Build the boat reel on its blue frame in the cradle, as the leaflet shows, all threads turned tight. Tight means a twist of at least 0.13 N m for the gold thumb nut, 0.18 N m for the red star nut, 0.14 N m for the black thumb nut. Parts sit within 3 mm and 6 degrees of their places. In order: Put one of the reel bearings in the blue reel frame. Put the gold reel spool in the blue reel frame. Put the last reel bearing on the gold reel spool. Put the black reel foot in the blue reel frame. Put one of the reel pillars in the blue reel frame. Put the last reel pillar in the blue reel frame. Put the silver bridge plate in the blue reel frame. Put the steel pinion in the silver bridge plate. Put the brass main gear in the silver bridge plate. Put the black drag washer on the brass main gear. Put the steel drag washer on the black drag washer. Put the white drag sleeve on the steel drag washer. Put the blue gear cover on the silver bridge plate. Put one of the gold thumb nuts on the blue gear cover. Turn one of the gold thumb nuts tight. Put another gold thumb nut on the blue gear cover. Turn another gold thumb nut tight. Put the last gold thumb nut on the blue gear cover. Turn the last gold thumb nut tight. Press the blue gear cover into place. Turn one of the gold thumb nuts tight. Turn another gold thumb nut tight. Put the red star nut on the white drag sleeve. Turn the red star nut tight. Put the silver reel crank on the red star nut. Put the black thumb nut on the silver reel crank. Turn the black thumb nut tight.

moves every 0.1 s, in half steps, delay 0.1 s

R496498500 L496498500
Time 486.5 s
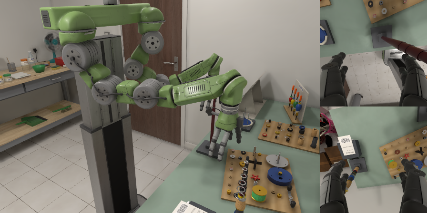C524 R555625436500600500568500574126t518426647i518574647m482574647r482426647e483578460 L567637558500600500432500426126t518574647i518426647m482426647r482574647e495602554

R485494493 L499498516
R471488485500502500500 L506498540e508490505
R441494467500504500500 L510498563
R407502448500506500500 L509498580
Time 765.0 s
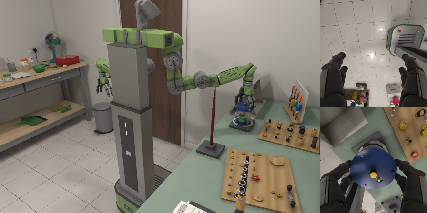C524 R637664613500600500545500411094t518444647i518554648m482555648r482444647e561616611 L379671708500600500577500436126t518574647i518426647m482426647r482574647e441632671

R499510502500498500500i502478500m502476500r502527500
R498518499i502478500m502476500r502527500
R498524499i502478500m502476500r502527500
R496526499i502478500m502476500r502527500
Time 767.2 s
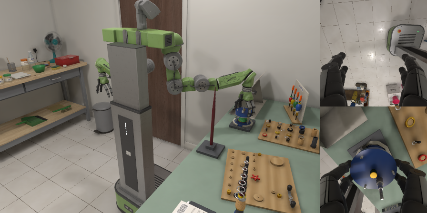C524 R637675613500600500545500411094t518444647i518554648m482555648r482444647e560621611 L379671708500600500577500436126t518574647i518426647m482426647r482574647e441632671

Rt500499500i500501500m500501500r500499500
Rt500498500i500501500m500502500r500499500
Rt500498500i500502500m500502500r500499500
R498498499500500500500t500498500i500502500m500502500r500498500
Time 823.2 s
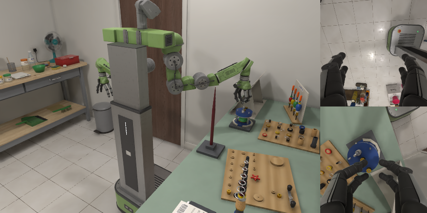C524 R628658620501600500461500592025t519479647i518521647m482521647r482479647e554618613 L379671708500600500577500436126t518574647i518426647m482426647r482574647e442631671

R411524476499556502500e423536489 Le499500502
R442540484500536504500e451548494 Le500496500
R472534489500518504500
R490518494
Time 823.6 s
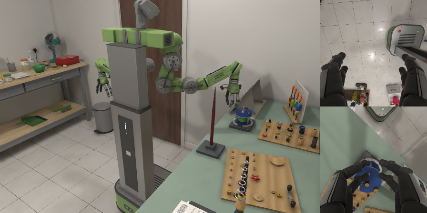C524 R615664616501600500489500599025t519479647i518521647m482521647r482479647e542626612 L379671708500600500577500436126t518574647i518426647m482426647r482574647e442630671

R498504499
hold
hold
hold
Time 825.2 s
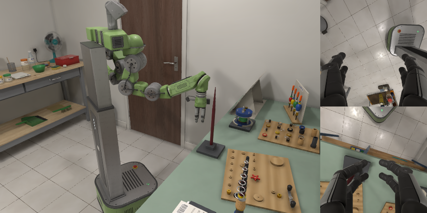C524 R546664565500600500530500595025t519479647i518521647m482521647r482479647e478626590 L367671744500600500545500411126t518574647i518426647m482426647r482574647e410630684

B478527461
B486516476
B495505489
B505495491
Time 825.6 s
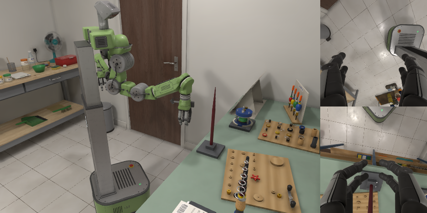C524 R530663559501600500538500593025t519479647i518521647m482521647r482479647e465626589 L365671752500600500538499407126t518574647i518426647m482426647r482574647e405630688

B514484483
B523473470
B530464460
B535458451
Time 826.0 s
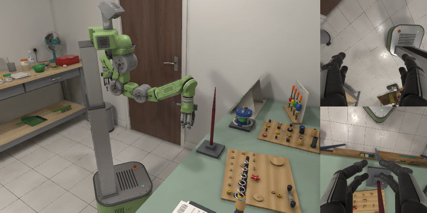C524 R535664543500600500545500589025t519479647i518521647m482521647r482479647e472626578 L386671748500600500530500405126t518574647i518426647m482426647r482574647e420630682

B539452445
B541449442
B541450443
B538452445
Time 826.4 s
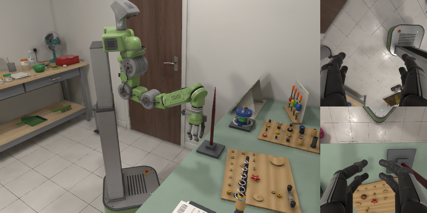C524 R541664514500600500557500582025t519479647i518521647m482521647r482479647e481626561 L423671738500600500517500401126t518574647i518426647m482426647r482574647e442630670

B534457451
B529465459
B522474470
B514484481
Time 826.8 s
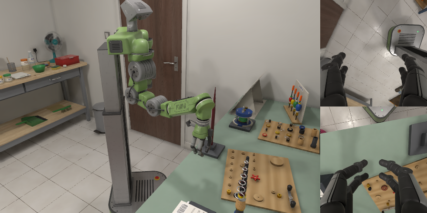C524 R542665483500600501568500573025t519479647i518521647m482521647r482479647e490626536 L457670721499600500502501400126t518574647i518426647m482426647r482574647e470630650

hold
hold
hold
hold
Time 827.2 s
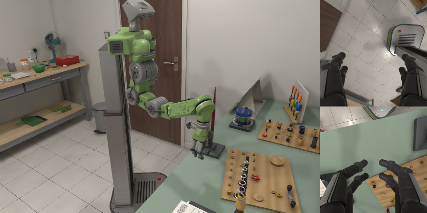C524 R541664481500600500569500572025t519479647i518521647m482521647r482479647e490626534 L459671721500600500501500400126t518574647i518426647m482426647r482574647e472630648

hold
hold
hold
hold
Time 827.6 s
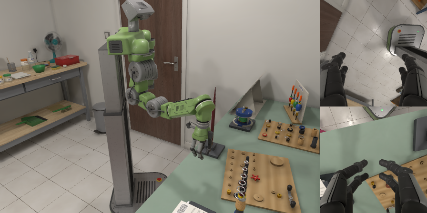C524 R542664481500600500569500572025t519479647i518521647m482521647r482479647e491626534 L460671720500600500501500400126t518574647i518426647m482426647r482574647e472630648

hold
R503494496500514500500
R510494485500530500500
R521506468500558500500
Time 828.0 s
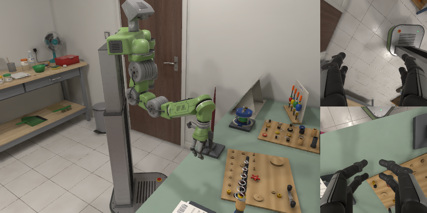C524 R542664480500600500574500568025t519479647i518521647m482521647r482479647e491626533 L459671721500600500501500400126t518574647i518426647m482426647r482574647e472630648

R529520457500582500500
R536528449500600500500
R539530447499606498500
R540530444497610499500e536492457
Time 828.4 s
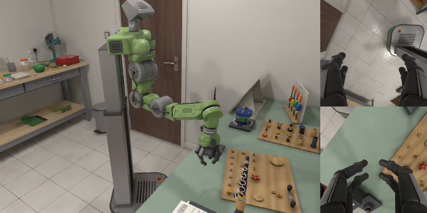C524 R549668471499600501599500514025t519479647i518521647m482521647r482479647e497623527 L459671720500600500501500400126t518574647i518426647m482426647r482574647e472630648

R540530444497612499500e537490455
R538530445497610499500e537486455
R538530445497608499500e537480455
R536532446497606499500e535482456
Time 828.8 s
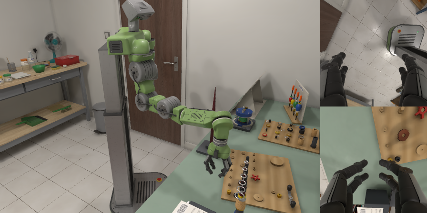C524 R558676458499600501574501433025t519479647i518521647m482521647r482479647e507618515 L459671720500600500501500400126t518574647i518426647m482426647r482574647e472631648

R535534451496596497500e533498459
R524542464496572497500e524512469 Le499498498
R515546478499546498500e514512481
R506530490499524498500e507508492
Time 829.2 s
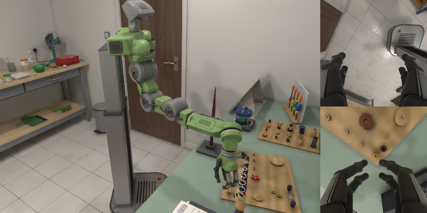C524 R564683450499600501532501405025t519479647i518521647m482521647r482479647e512618508 L460671720500600500501500400126t518574647i518426647m482426647r482574647e472631648

R500512500
hold
hold
hold
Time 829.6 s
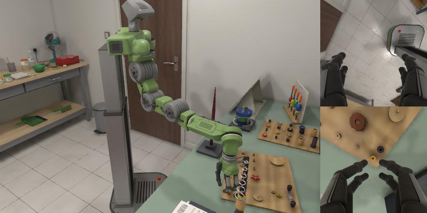C524 R564686450500600500525500403025t519479647i518521647m482521647r482479647e513619507 L459671720500600500501500400126t518574647i518426647m482426647r482574647e472631648

hold
R498508501e500496500
R498518501
R499528503
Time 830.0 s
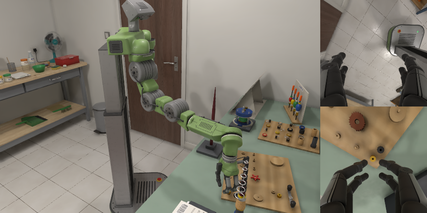C524 R565688450500600500525500403025t519479647i518521647m482521647r482479647e513618507 L460671720500600500501500400126t518574647i518426647m482426647r482574647e472630648

R500532504
R499526503
R499514503t500504500i500497500m500497500r500503500
R496504502t500506500i500495500m500494500r500505500
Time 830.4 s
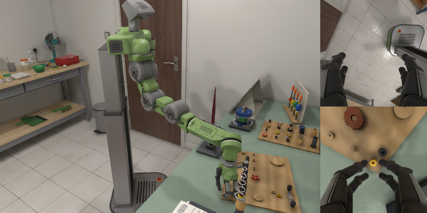C524 R565694450500600500525501403025t519479647i518521647m482521647r482479647e514620507 L460671720500600500501500400126t518574647i518426647m482426647r482574647e472630648

Ri500495500r500505500
Rt500506500i500494500m500494500r500505500
Rt500503500i500494500m500494500r500505500
Rt500501500i500499500m500494500r500505500
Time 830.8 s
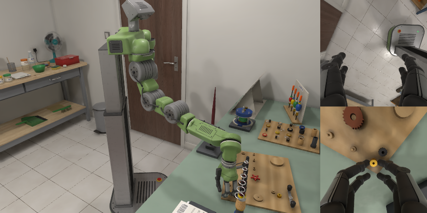C524 R565694450500600500525500403015t519485647i518516647m482514647r482485647e513621507 L459671720500600500501500400126t518574647i518426647m482426647r482574647e472630648

Rt500500499m500494500r500505500
Ri500500499m500494500r500505500
R498498501m500494500r500505500
Rr500506500
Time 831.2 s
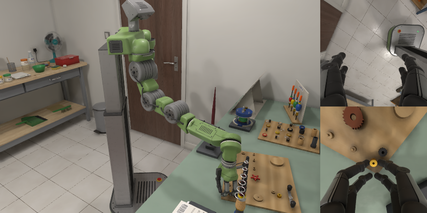C524 R565694450500600500525500403016t519484647i518516647m482507647r482491647e513621507 L460671720500600500501500400126t518574647i518426647m482426647r482574647e472630648

Rt500502499i500497499m500498499r500502499
Rt500506498i500492497m500494496r500506497
Rt500509497i500487495m500489494r500510494
Rt500510496i500485494m500487493r500513493
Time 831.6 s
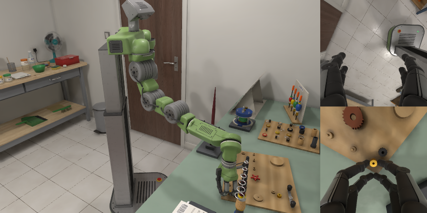C524 R565694450500600500525500403013t519485646i518515646m482505646r482493646e514621507 L460671720500600500501500400126t518574647i518426647m482426647r482574647e472630648

Ri500486495r500512494
hold
hold
R499480503
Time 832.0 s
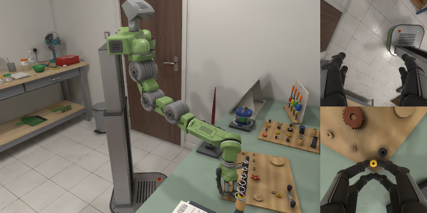C524 R565694450500600500525500403013t519486646i518514646m482505646r482494646e514621507 L460671720500600500501500400126t518574647i518426647m482426647r482574647e472630648

R497464504499498498500
R495454507499486498500
R492458514500470500500
R487464526498442501500
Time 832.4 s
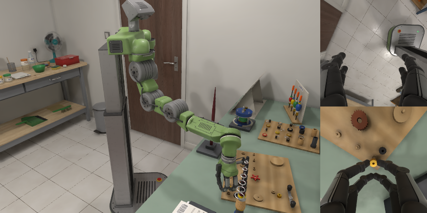C524 R564687451501600500532499405013t519486646i518514646m482505646r482494646e512620508 L459671720500600500501500400126t518574647i518426647m482426647r482574647e472630648

R481472536500418500500
R476478543501400502500
R474480544501392502500
R475482546501388502500
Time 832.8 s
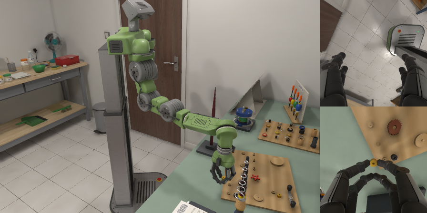C524 R561682458501600500580499440013t519486646i518514646m482505646r482494646e508622514 L460671720500600500501500400126t518574647i518426647m482426647r482574647e472630648

R475482546500388500500e475528534
R473482547500388500500e475528534
R473482547501388502500e476524531
R475480546501388502500e478520530 Le500498500
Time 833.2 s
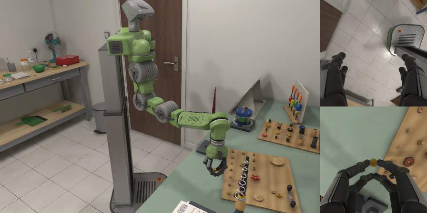C524 R555678468501600499597499526013t519486646i518514646m482505646r482494646e501629523 L459671720500600500501500400126t518574647i518426647m482426647r482574647e472631648

R475482546501390502500
R475482546501390502500
R475484546501390502500
R476486543501394502500e475504530
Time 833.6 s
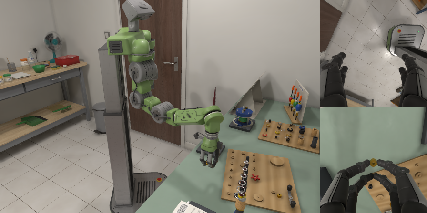C524 R550675477500600499558500582013t519486646i518514646m482505646r482494646e497632528 L459671720500600500501500400126t518574647i518426647m482426647r482574647e472631648

R478490539501402502500e477498529
R482498530500428500500e482498521
R487508518500454500500e485498515 Le500502500
R493508508501478502500
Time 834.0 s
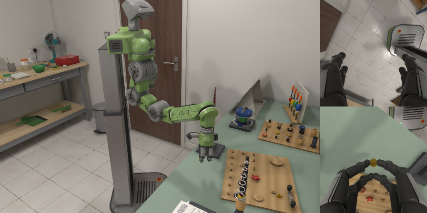C524 R546674484500600499497501600013t519486646i518514646m482505646r482494646e492632535 L459671720500600500501500400126t518574647i518426647m482426647r482574647e472630648

R499502503
hold
hold
hold
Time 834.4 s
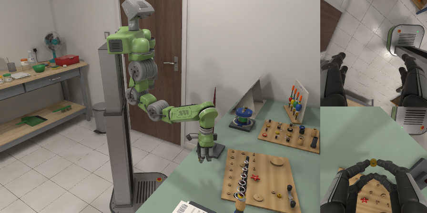C524 R546674484500600500494500600013t519486646i518514646m482505646r482494646e492632535 L459671720500600500501500400126t518574647i518426647m482426647r482574647e472631648

B499506500
B496516500
B493528500
B490538500
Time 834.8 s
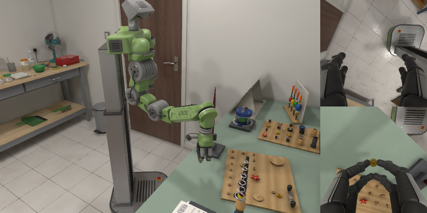C524 R545675489500600500494500600013t519486646i518514646m482505646r482494646e490632541 L458670725500600501501501400126t518574647i518426647m482426647r482574647e470631654

B488548501
B486555501
B485561501
B485563500
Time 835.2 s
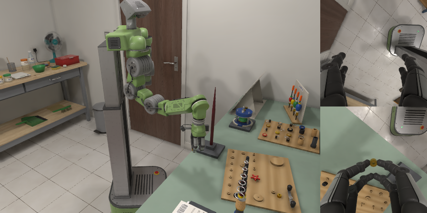C524 R539674512500600500494500600013t519486646i518514646m482505646r482494646e484632563 L452671748500600500501500400126t518574647i518426647m482426647r482574647e464631676

B484564500
B484564500
B485561501
B487555501
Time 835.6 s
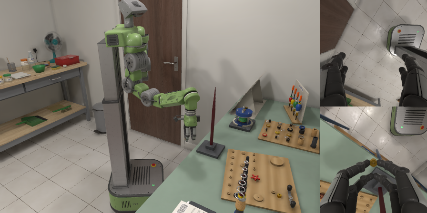C524 R533674536500600500494500600013t519486646i518514646m482505646r482494646e479632583 L446671771500600500501500400126t518574647i518426647m482426647r482574647e459631696

B488548501
B490539500
B493528500
B496517500
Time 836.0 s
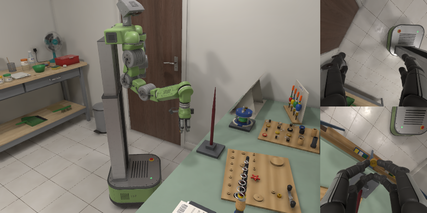C524 R528674556500600499494501600013t519486646i518514646m482505646r482494646e474632604 L440671791500600499501499400126t518574647i518426647m482426647r482574647e454631717

B500507502
B509503511
B523504527
R505502502500498500500 B537508543
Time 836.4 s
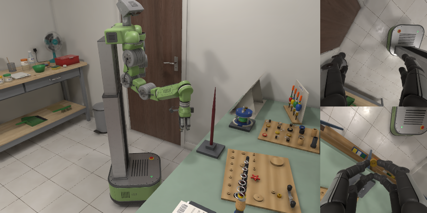C524 R534674561501600500491500600013t519486646i518514646m482505646r482494646e479632610 L438670793501600500505500400126t518574647i518426647m482426647r482574647e455631722

B546512554
B551514560
B550514559
B544511552
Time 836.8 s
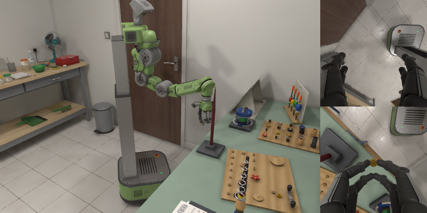C524 R569675583500600500476500597013t519486646i518514646m482505646r482494646e501632620 L441671799500600500519500402126t518574647i518426647m482426647r482574647e464631729

B534508541
B520505525
hold
hold
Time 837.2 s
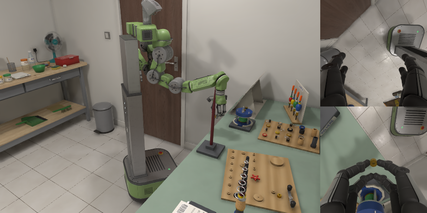C524 R590675601500600500466500594013t519486646i518514646m482505646r482494646e522632634 L440671803500600500529500404126t518574647i518426647m482426647r482574647e472630737

hold
hold
hold
hold
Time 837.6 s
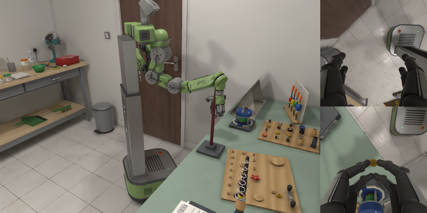C524 R588674600500600500466500594013t519486646i518514646m482505646r482494646e522632634 L439671802500600500529500404126t518574647i518426647m482426647r482574647e471631737

hold
hold
hold
R517468502500496500500
